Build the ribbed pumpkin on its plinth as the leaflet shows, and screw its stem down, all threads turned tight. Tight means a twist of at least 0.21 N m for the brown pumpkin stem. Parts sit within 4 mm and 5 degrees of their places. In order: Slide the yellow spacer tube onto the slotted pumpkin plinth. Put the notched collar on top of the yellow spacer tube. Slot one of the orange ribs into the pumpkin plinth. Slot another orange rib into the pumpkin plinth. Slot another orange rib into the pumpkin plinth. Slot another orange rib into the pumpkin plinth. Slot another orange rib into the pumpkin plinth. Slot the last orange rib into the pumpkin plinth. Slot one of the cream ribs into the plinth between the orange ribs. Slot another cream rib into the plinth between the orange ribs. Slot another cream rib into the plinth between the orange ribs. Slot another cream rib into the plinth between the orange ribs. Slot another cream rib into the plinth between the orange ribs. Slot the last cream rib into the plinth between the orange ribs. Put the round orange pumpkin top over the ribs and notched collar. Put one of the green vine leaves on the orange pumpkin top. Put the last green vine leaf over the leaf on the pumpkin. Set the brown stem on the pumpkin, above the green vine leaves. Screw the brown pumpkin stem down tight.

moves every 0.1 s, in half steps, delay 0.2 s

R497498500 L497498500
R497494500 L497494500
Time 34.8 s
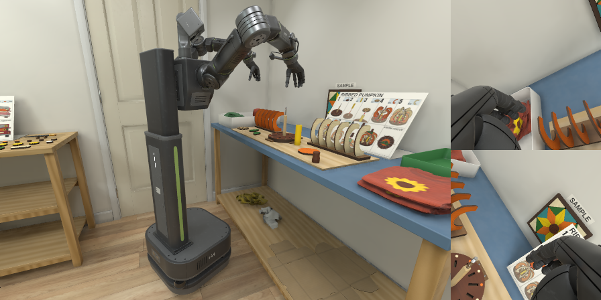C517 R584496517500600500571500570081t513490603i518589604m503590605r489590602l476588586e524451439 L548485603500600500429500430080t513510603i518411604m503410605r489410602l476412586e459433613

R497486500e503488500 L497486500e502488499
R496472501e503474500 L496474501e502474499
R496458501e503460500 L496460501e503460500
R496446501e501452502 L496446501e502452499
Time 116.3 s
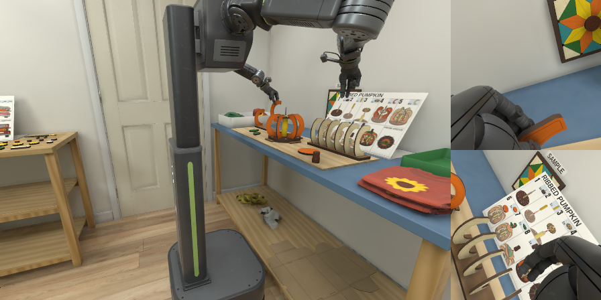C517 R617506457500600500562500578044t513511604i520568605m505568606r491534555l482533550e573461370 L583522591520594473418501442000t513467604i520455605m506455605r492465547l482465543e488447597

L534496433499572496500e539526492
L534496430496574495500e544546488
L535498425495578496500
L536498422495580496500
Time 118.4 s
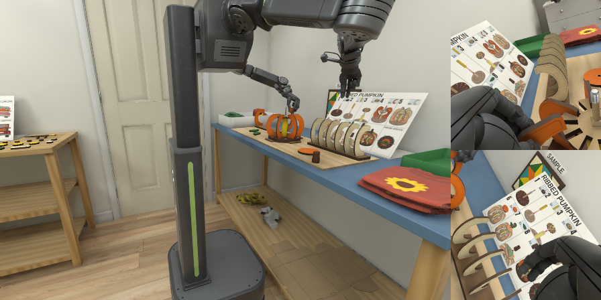C517 R617507457500600500562500578044t513511604i520568605m505568606r491534555l482533550e573462370 L597531554483592466421508561000t513467604i520455605m506455605r492464547l482465543e519466584

hold
Lt505467480i495521489m498519488r500499500
hold
hold
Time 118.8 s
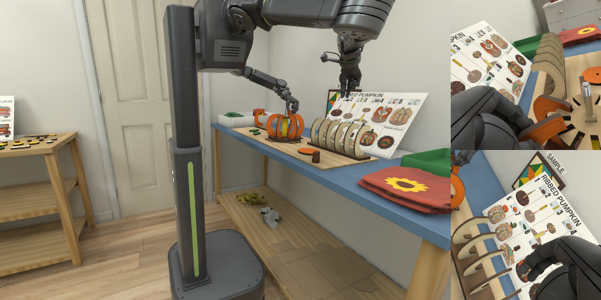C517 R617507457500600500562500578044t513511604i520568605m505568606r491534555l482533550e573462370 L596534553484593465421510561000t513467604i520455605m506455605r492464547l482465543e518467584

L499500498499498498500
L499502498
L499508498
L499514498499500498500
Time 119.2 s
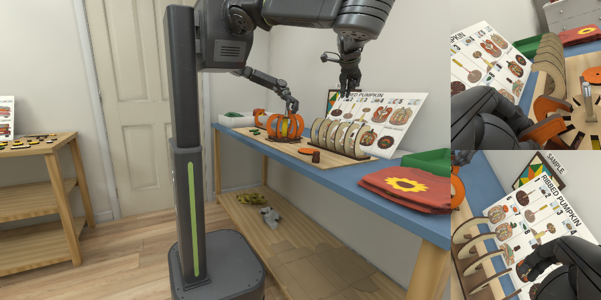C517 R617506457500600500562500578044t513511604i520568605m505568606r491534555l482533550e573462370 L596534553485592465421510561000t513467604i520455606m505455605r492464547l482465543e518467584

L499512498
hold
hold
L496510501
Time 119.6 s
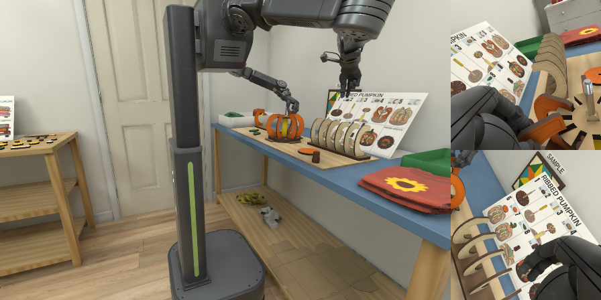C517 R617506457500600500562500578044t513511604i520568605m505568606r491534555l482533550e573461370 L597535553486592464421511560000t513467604i520455606m505455605r492464547l482465543e518468583

hold
L496508501
L496500501
L496492501498502501500
L496490501
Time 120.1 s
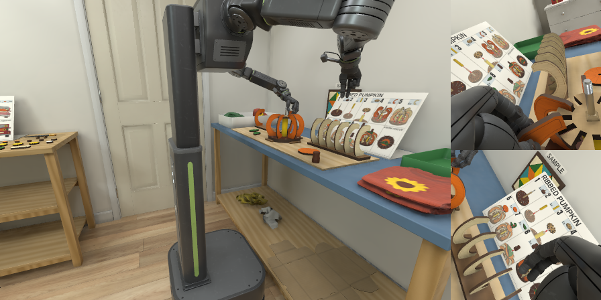C517 R617507457500600500562500578044t513511604i520568605m505568606r491534555l482533550e573462370 L597535553486592464421511560000t513467604i520455606m505455605r492464547l482465543e518469583

hold
L496494498
hold
hold
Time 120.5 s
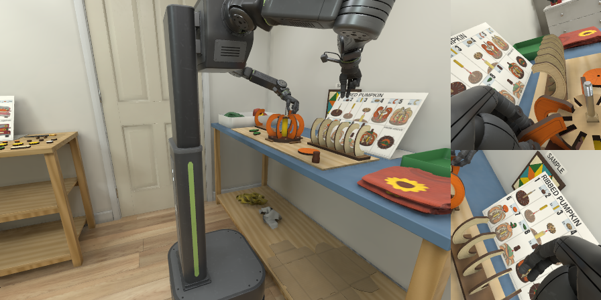C517 R617507457500600500562500578044t513511604i520568605m505568606r491534555l482533550e573462370 L597534553485592464422511561000t513467604i520455606m505455605r492464547l482465543e518468583

L497498500499502498500
L496500498
L496504498497502500500
L496508498
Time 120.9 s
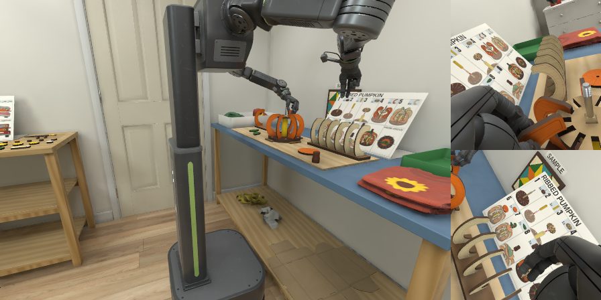C517 R617506457500600500562500578044t513511604i520568605m505568606r491534555l482533550e573462370 L596534553485592463422512561000t513467604i520455606m505455605r492464547l482465543e518468583

L499508498
hold
hold
hold
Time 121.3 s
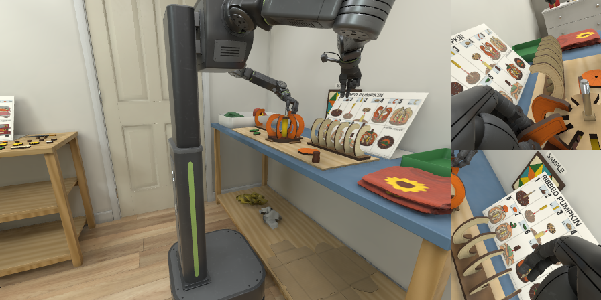C517 R617506457500600500562500578044t513511604i520568605m505568606r491534555l482533550e573462370 L596535552485591462422512562000t513467604i520455606m505455605r492464547l482465543e518469583

L497502500
L497504500t504467481i495522488
hold
hold
hold
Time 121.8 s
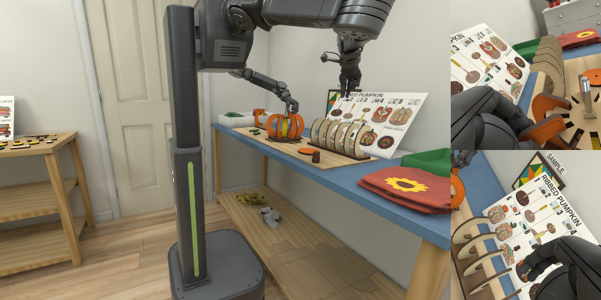C517 R617506457500600500562500578044t513511604i520568605m505568606r491534555l482533550e573462370 L596536553485591463422512562000t513467604i520455606m505455605r492464547l482465543e519470582

L494502495505500496500
L491502492507500492500
L490504490508500491500
L490504490508500494500t503474487i496516492m499514492
L494504492t501490497i499506498m500505498
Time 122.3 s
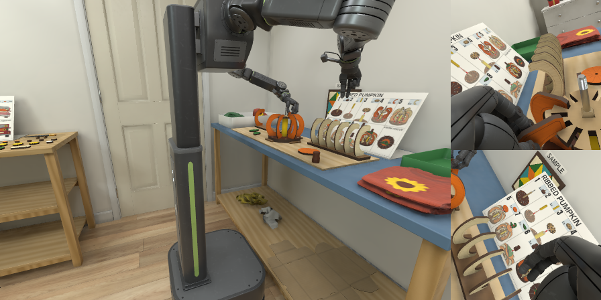C517 R617507457500600500562500578044t513511604i520568605m505568606r491534555l482533550e573462370 L596537552487593465423513562000t512468604i519456606m505456605r492464547l482465543e518470583

L496504495t500501500i499499500m500499500
hold
Lt500501499i499498499m500498499
Lt500502500i500498500m499498500
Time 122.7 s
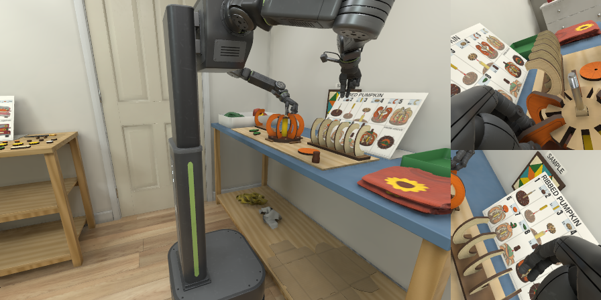C517 R617506457500600500562500578044t513511604i520568605m505568606r491534555l482533550e573462370 L595537551489594468423512562002t513469604i520455606m505455606r492464547l482465543e516469584

Lt500505500i500493500m499494500r500501501l500501501
Lt500507500i500491500m500492500r500500503l500500502
L498496501t500505500i500494500r500501504l500501503
L499484506t500502500l501502505
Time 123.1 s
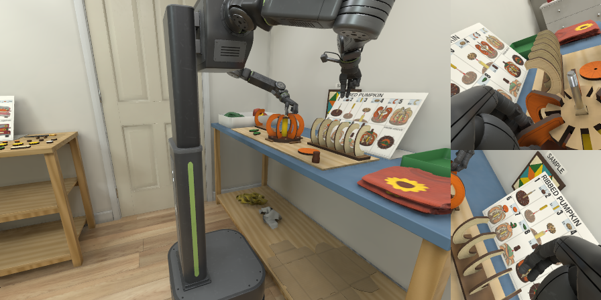C517 R617507457500600500562500578044t513511604i520568605m505568606r491534555l482533550e573462370 L595538551489594468423512562008t512472604i519451606m504452605r492464547l482465543e516470584

L502468509r500503504e501478507
L503442513r500501504l500500502e498464514
L500422520502496499500t500501500i501499499m500499500r500501503l500500502
L489428539500476500500
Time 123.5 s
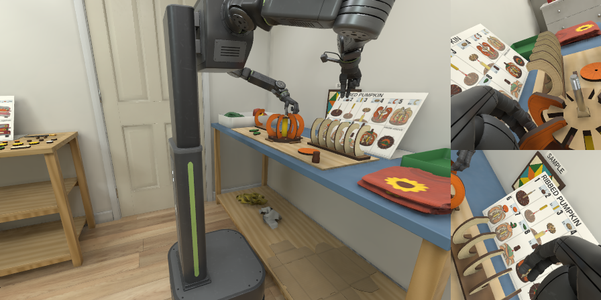C517 R617507457500600500562500578044t513511604i520568605m505568606r491534555l482533550e573462370 L595536552489594468423512562019t512476604i519445606m505445605r492465552l482467548e516468584

L477450561501452502500i500499500r500500501
L464474578500434503500
L459488585500426503500
L459496587500424503500e428456525
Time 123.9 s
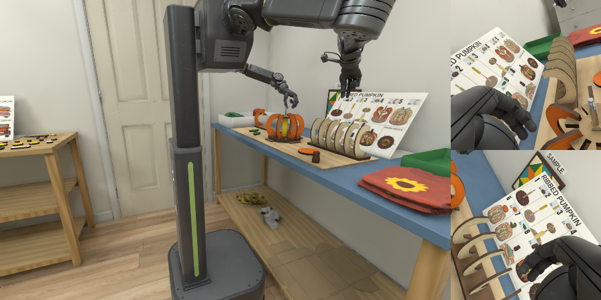C517 R617507457500600500562500578044t513511604i520568605m505568606r491534555l482533550e573462370 L595524558493594468415512552020t512477604i520445605m505444605r492466555l482467550e509460590

L461498586500422503500
L464498584500424503500
L463498577498428504500e459462509
L463498577497428502500e454484506
